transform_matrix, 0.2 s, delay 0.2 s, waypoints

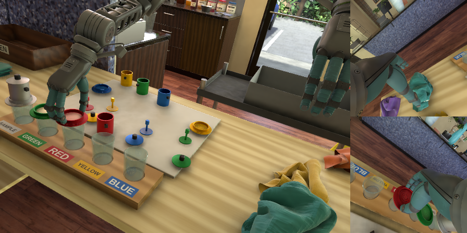R 675 -290 126, -1 -1 -100, 100 -4 -1, 52, tips 15 12 124, 24 78 125, 6 79 125, -10 43 56. L 596 207 323, 0 0 -100, -100 0 0, 96, tips 15 12 123, 21 -106 124, 4 -106 125, -13 -107 122. Camera 1085 153 471, -81 -32 -49, -44 88 15
right matrix: 0.036 0.999 -0.008 0.675 0.999 -0.036 -0.007 -0.290 -0.007 -0.008 -1.000 0.126; gripper: 0.052; thumb: 0.015 0.012 0.124; index: 0.024 0.078 0.125; middle: 0.006 0.079 0.125; ring: -0.010 0.043 0.056
left matrix: 0.000 -1.000 -0.001 0.596 -1.000 0.000 0.001 0.207 -0.001 0.001 -1.000 0.323; gripper: 0.096; thumb: 0.015 0.012 0.123; index: 0.021 -0.106 0.124; middle: 0.004 -0.106 0.125; ring: -0.013 -0.107 0.122

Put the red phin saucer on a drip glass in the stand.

right matrix: 0.035 0.999 -0.005 0.675 0.999 -0.035 -0.007 -0.290 -0.008 -0.004 -1.000 0.125; gripper: 0.038; thumb: 0.016 0.027 0.122; index: 0.023 0.069 0.124; middle: 0.006 0.073 0.124
left matrix: 0.001 -1.000 -0.002 0.596 -1.000 -0.001 0.000 0.207 0.000 0.002 -1.000 0.323
